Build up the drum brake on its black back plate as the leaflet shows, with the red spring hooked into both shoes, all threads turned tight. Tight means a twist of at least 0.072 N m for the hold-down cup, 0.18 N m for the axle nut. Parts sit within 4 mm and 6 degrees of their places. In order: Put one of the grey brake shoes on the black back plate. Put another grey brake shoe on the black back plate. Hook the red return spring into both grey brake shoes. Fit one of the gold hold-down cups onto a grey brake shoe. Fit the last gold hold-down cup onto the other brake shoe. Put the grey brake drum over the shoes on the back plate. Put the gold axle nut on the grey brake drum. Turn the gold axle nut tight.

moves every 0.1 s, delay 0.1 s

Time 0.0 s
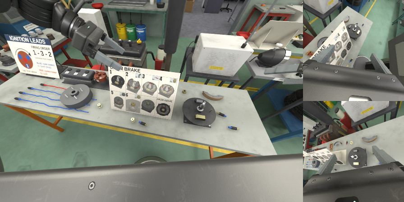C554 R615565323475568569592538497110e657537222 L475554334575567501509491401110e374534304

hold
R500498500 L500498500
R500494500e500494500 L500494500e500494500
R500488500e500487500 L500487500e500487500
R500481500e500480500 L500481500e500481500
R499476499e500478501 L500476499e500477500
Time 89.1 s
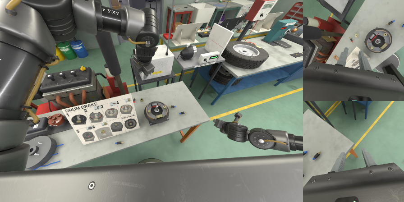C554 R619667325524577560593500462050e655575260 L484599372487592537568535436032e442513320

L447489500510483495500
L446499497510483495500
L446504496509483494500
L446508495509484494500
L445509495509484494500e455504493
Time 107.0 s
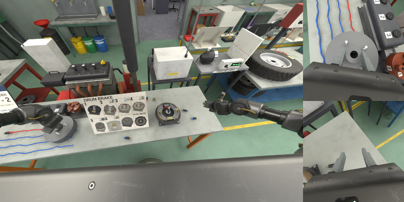C554 R611667362515576563597500476050e646583280 L326675321438577515524500597044e351572275

R499472501 L499493500
R499465500 L499491500
R500458500 L500490500
R501454500 L501492500
R500452500 L501495500
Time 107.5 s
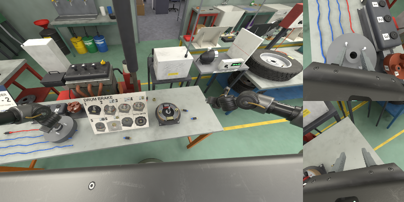C554 R611650362515576563597500476050e649575279 L326672321438577515524500597044e350570273

R500453500 L500497500
R500460501
R500471500
R500482500
R500490500
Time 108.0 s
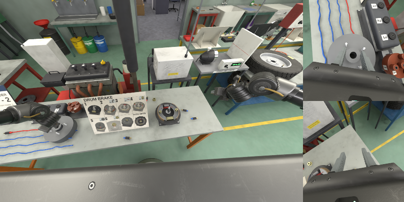C554 R611631362515576563597500476050e650568281 L326671321438577515524500597044e350569273

R500496501
hold
hold
hold
hold
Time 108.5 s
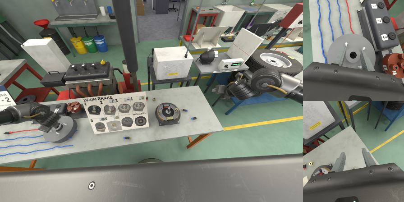C554 R611629362515576563597500476050e650568281 L326671321438577515524500597044e350569273

B500500505
B500500513
B500500524
R498499500 L499500499 B500500533
B500500541
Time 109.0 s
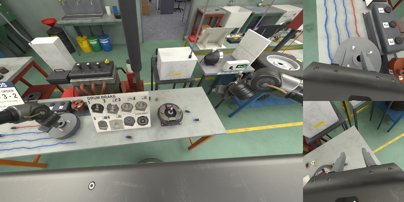C554 R611630362515576563597500476050e650568279 L326670321438577515524500597044e350569275

L498500499 B500500549
L499500499 B500500556
R500500500 B500500563
R499500501 L500500499 B500500570
L499501499 B500500574
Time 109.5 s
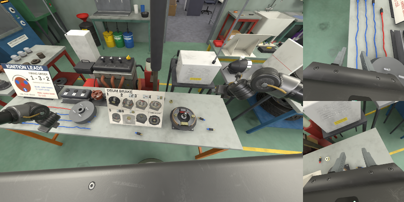C554 R611630363515576563597500476050e649568282 L326670321438577515524500597044e349569273

B500500576
L499500499 B500500579
B500500581
B500500582
B500500581
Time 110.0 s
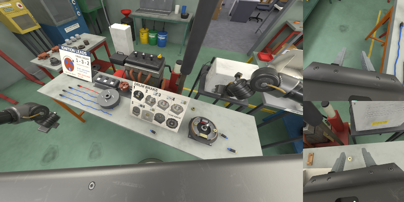C554 R611630363515576563597500476050e651568277 L326671321438577515524500597044e351569277

B500500578
B500500574
B500500569
B500500565
L501499500 B500500559
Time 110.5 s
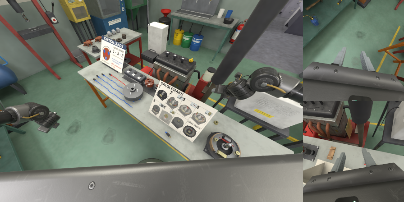C554 R611629363516576563597500476050e649568282 L326671321438577515524500597044e350569272

B500500552
R501500499 B500500544
L501500501 B500500535
B500500526
R501500499 B500500516
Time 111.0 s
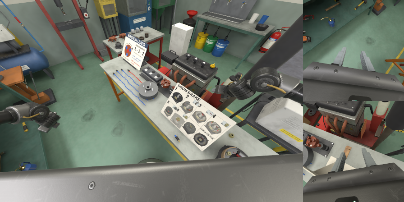C554 R611629363516576563597500476050e650568282 L326671321438577515524500597044e350569273

R502500499 L501499501
B508500496
L501499501 B522500485
B537499473
R501504506 L501503507 B548498465
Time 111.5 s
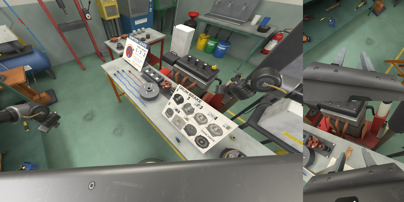C553 R611628363516576563597500476050e650568284 L326670322438577516524499597044e350569276

B553498463
L501500502 B553498464
B545499468
B534499476
B518500487
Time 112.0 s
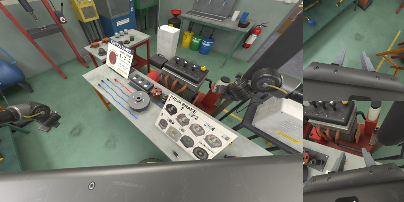C554 R611630361515577562597500476050e650568279 L326671321438577515524501597044e350569272

R499497496 L499499495
hold
hold
hold
R500502503
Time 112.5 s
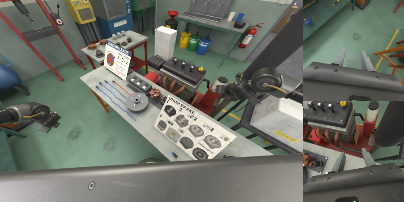C554 R611629362516576563597500476050e650568282 L326671322438577516524500597044e350569274

hold
hold
hold
hold
hold
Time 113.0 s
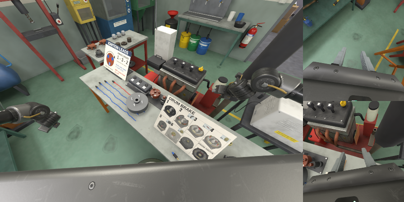C554 R611629362515576563597500476050e650568282 L326671321438577515524500597044e350569273

R499501502500500500476 L501499501500500500482
R491502506499498500500 L502494501498503499500
R479504511499496500500 L505489503495506497500
R466506519498494500500 L514487507492510496500
R455508525497492499500 L524488513490514495500
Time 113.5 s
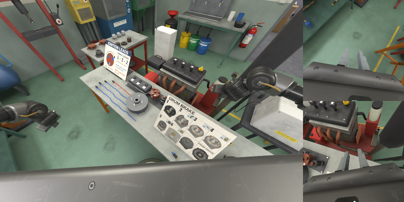C554 R604631367512577562598500481026e646571288 L329667323441579515532505595026e349567273

R450510529497491499500 L530492517489516494500
R449511528497491500500 L532495518490516494500
R448510526498491500500 L533497517491516494500
R448509523498491500500 L533497516491517494500
R447509522498490500500 L532498516491517494500
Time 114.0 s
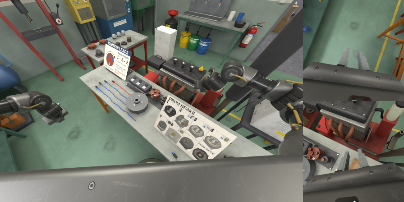C554 R581636379504580560600498495026e632576303 L343664330453587516555515582026e351564276

R446509521498490500500 L532499517492517494500e509496517
R446510519499491500500 L532500517492517493500e509494517
R445511517499491500500 L533501517493518493500
R444511514499490500500 L533500517494518494500
R444510511499490500500 L533500516494518494500
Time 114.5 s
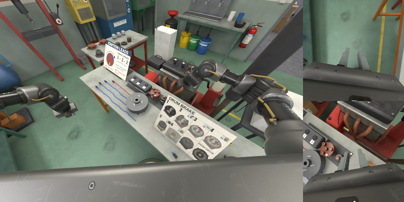C554 R551642390494582557599498513026e609582320 L361664339469594516581517556026e356563286

R444510507500491501500 L533500516495518494500
R443510504500491501500 L533500517495518494500
R444511498500490500500 L532500517496518494500
R444511493500490500500 L532500517496518493500
R445512485500490501500 L533500516497519493500
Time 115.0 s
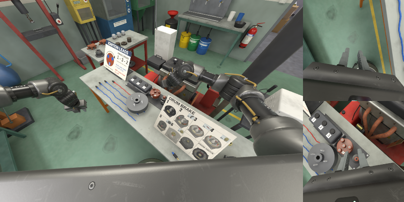C554 R522647391484583554596499530026e590586326 L378664347484597516596512526026e362563294

R446512480500490501500 L534499517498519494500
R448513478501491501500 L533499517499519494500
R449517477501491501500 L534499517499519494500e514498516
R451522478501490501500e471512499 L532500516499519494500
R455526480501491501500 L533499517500519494500
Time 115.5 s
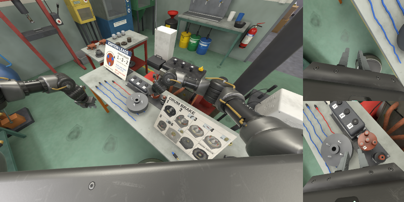C554 R496655381474582551589500545026e575591327 L394664356499599516600502493026e368562301

R466528484501492501500 L533500516501519494500
R478528489501493501500 L533500516501518493500
R489524495501495501500 L533499516502518493500
R496520498500497501500 L534499517502519494500
R500512499500498501500 L533499517503519494500
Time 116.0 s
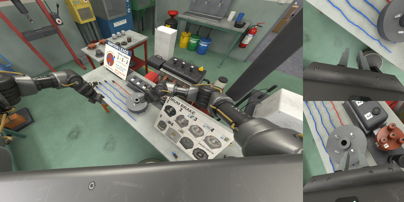C554 R485668376468581549584500554026e568597325 L411664364515598515592492461026e375563308

R500507500 L533499517504519494500
R500503500500499500500 L533499517504518494500
R500501499 L533499516505518494500
L533499516505518493500
L533499517506518493500
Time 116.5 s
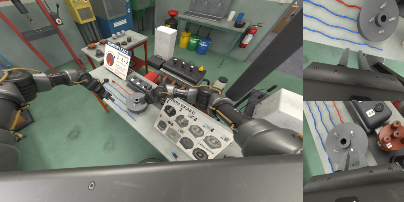C554 R485670376467581549583500555026e568598324 L426664372529595515576487436026e383565313

L533499517507518494500
L532500516507517494500
L532501516507517494500
L532502517508517494500
L532503517509517493500
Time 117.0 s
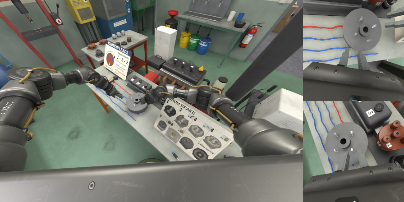C554 R485670376467581549583500555026e568598325 L444664381545588514548490413026e395569319

L531505516509516493500
L526507513508514495500
L520509509507511496500
L512510505505508497500
L505509503504505497500
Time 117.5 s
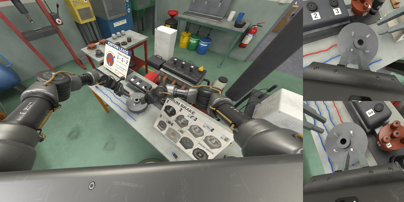C554 R485670376467581549583500555026e568598324 L456668387555582513526498403026e406576322

L501507501503503498500
L500504500
hold
hold
hold
Re499495502
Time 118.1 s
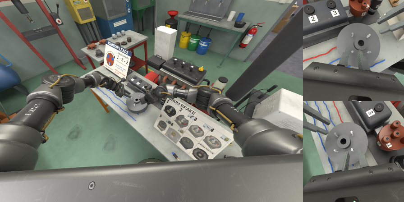C554 R485670376467581549583500555026e568598324 L456670387557581514523500403026e407578322

Re497487506 L500500500
Re495482509
Re494480510
Re494480509
hold
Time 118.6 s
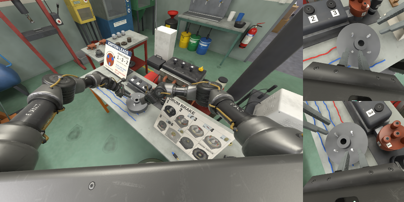C554 R485670376467581549583500555026e566592327 L456670387557581514524500403026e408579322

hold
hold
R497505501 L500506500
R494512503 L500513500
R491518504500499500500 L501519500
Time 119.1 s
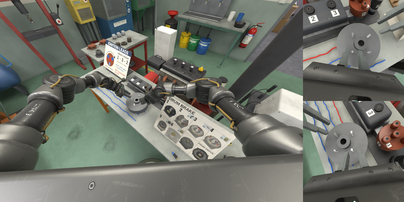C554 R484671376467581549583500555026e563591328 L456672387557581514524500403026e409581322

R492519506501499500500 L501519501
R493519505 L503519500
R496517504 L504516501
R497513503 L504513501
R499511502 L503510501
